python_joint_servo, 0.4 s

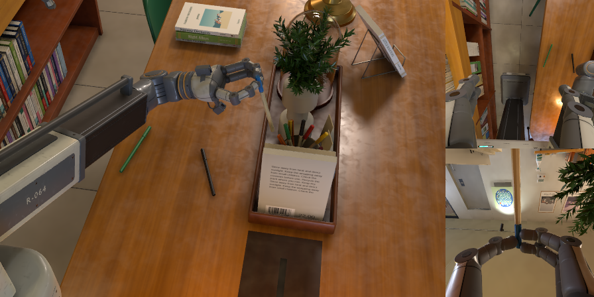R joints 15 71 206 -110 -88 20, 597 -558 329, -10 -95 31, 99 -11 -3, 3, tips 0 -12 129, 12 8 130, -12 7 131. L joints -21 111 237 0 -111 111, 627 -47 446, 0 0 -100, 0 -100 0, 126, tips 0 75 145, 12 -74 147, -12 -74 147. Torso joints 691. Camera -270 -619 1101, 65 10 -75, 16 -99 1
right.servo_j([0.268, 1.234, 0.206, -1.924, -1.528, 0.345])
right.gripper.move(0.003)
right.move_thumb(0.000, -0.012, 0.129)
right.move_index(0.012, 0.008, 0.130)
right.move_middle(-0.012, 0.007, 0.131)
left.servo_j([-0.360, 1.929, 0.237, 0.000, -1.930, 1.932])
left.gripper.move(0.126)
left.move_thumb(0.000, 0.075, 0.145)
left.move_index(0.012, -0.074, 0.147)
left.move_middle(-0.012, -0.074, 0.147)
torso.move(0.691)

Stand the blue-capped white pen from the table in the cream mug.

right.servo_j([0.353, 1.191, 0.206, -2.110, -1.333, 0.319])
right.gripper.move(0.000)
right.move_thumb(0.000, -0.003, 0.124)
right.move_index(0.012, 0.002, 0.127)
right.move_middle(-0.012, -0.001, 0.126)
